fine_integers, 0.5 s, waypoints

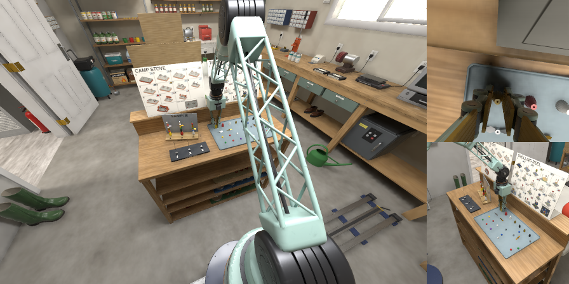R 907 -148 881, 0 0 -100, 0 -100 0, 19. Camera 57 182 1583, 67 -25 -70, -34 -94 0
90677,-14831,88069,-31412,33,68,1854

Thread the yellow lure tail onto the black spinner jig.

89390,-12383,96275,-31412,33,67,1306
